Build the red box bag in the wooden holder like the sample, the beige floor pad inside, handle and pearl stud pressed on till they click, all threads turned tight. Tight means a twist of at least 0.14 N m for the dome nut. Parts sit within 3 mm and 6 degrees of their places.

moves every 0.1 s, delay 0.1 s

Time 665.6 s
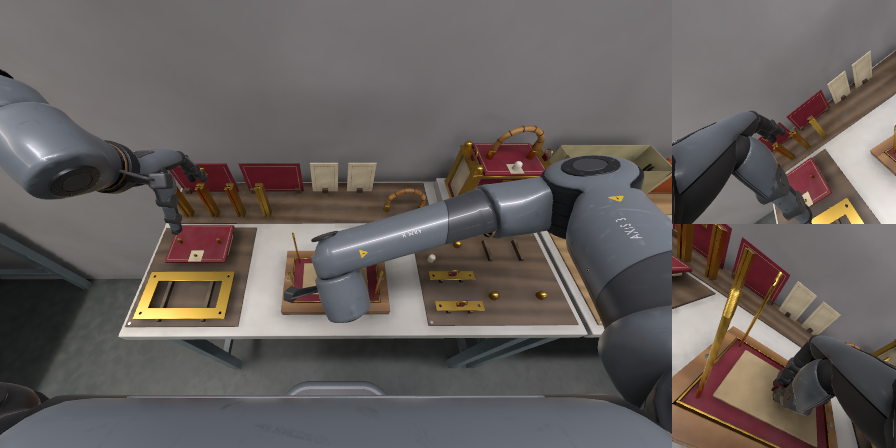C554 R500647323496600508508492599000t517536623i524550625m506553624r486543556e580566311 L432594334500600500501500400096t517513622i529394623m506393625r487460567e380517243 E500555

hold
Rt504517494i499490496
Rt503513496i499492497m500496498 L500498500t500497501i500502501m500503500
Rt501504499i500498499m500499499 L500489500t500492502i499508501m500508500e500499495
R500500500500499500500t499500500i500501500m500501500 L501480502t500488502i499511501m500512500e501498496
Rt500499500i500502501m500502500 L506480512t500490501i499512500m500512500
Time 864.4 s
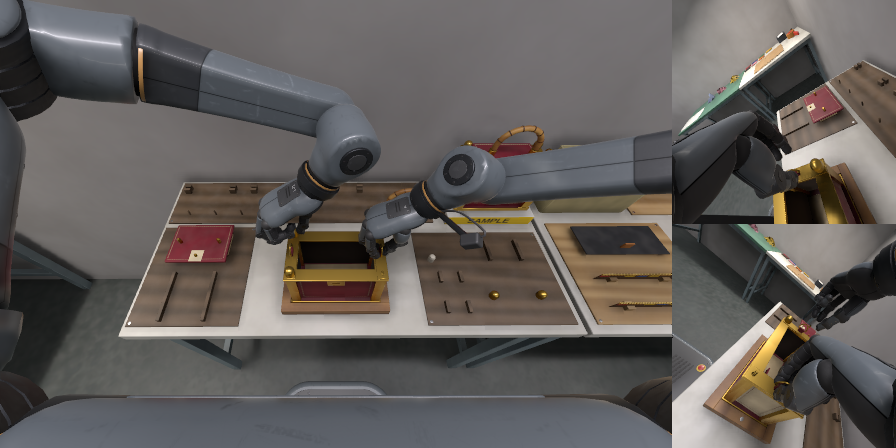C554 R522617322499600501400499500000t516537623i524555625m506552623r486542557e612525287 L478606326500600501596500529026t517474624i525432625m506432625r487460567e428522312 E500555

L500502517500474500500
L500508511500483500500
L500513506500491500500
L500510502
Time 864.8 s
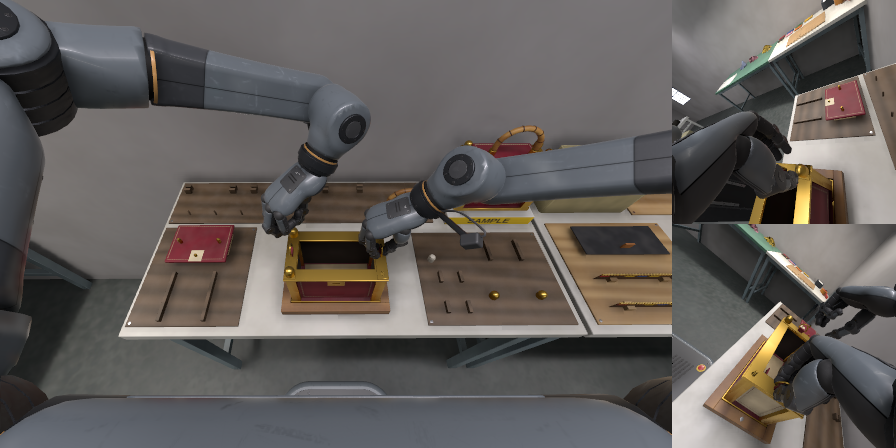C554 R522617322499600501400499500000t516537623i524555625m506552623r486542557e612525287 L478608332499600500581500558026t517474624i525432625m506432625r487460567e428527314 E500555

hold
hold
hold
L501507501i500501500m500501500
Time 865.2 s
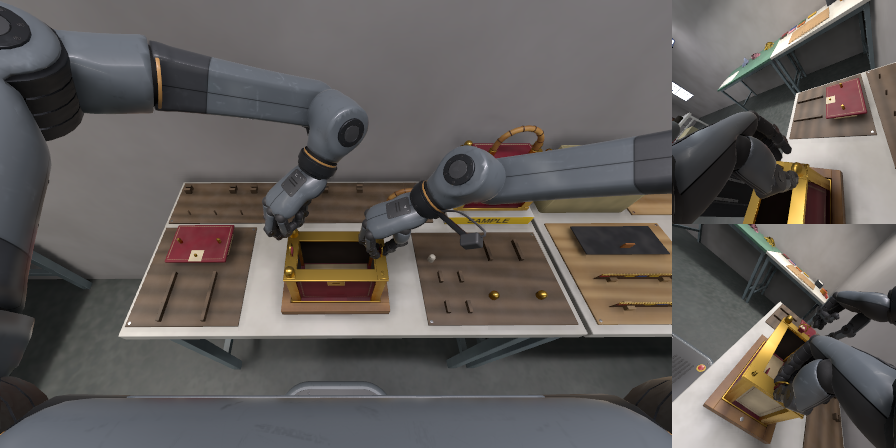C554 R522617322499600501400499500000t516537623i524555625m506552623r486542557e612525287 L478609332499600500580500560026t517474624i525432625m506432625r487460567e428529314 E500555

L501514502e505504502
L501517503
L501514503
L500509501
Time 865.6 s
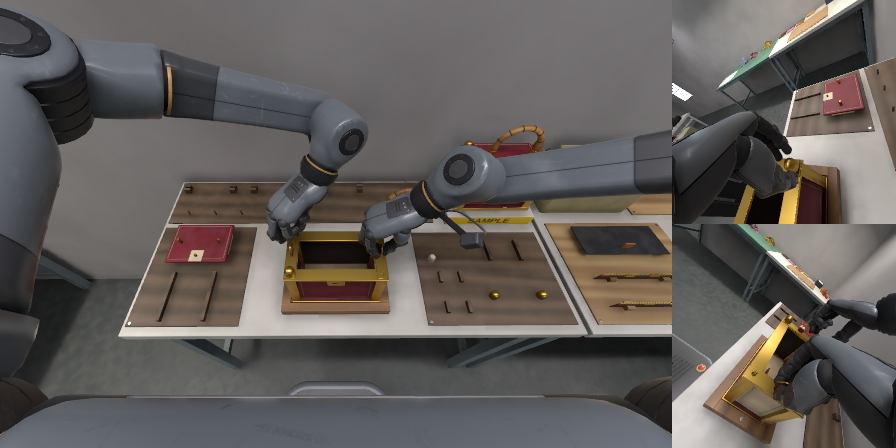C554 R522617322499600501400499500000t516537623i524555625m506552623r486542557e612525287 L478615333499600500580500559025t517474624i525433625m506433624r487460567e430530315 E500555

hold
hold
hold
L501500501500501500500t500495500i499506500m500505500
hold
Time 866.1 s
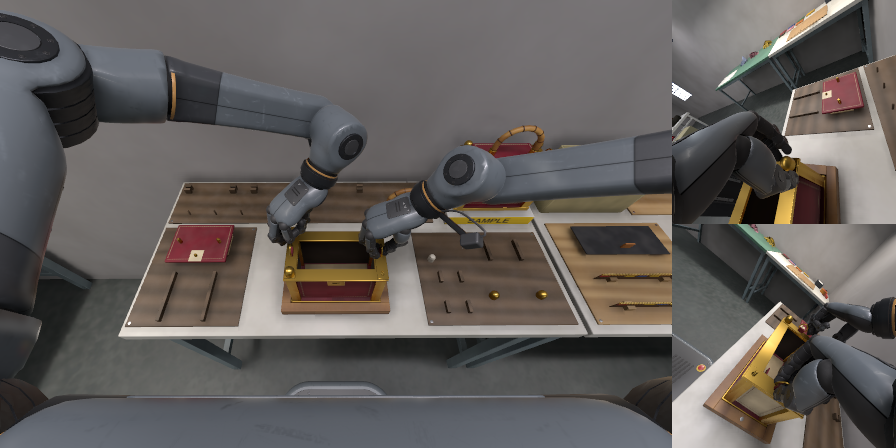C554 R522617322499600501400499500000t516537623i524555625m506552623r486542557e612525287 L478616333500600500581500559025t517474624i525433625m506433625r487460567e430532315 E500555

L500500501500501500500t500495500i499506500m500505500
L500499500500501500500t500499500i500503499m500501500
L501500500500502500500t500494498i500505498m500502499r500500499
L501500501500503500500t501487496i499508497m500505497r500500497
